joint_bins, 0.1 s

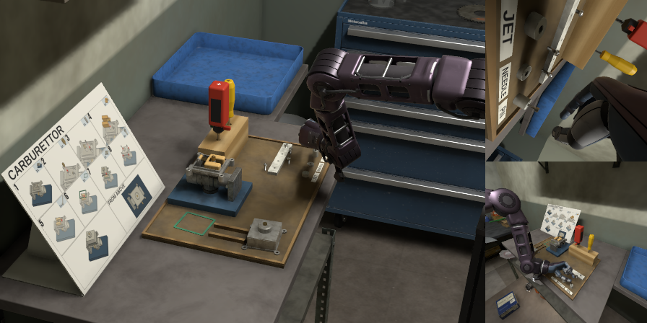R joints -45 84 -69 93 33 -68 125, -224 -575 979, -95 -12 -28, 13 -99 0, 5, tips 12 27 104, 13 53 105, 6 37 63, -8 34 56, -18 33 50. Torso joints 819. Base. Camera 1495 -35 2002, -78 -34 -53, -40 91 1

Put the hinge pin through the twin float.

130 124 129 122 128 128 125 17 128 128 128 128 128 128 128 128 128 128 128 128 128 128 128 128 128 128 128
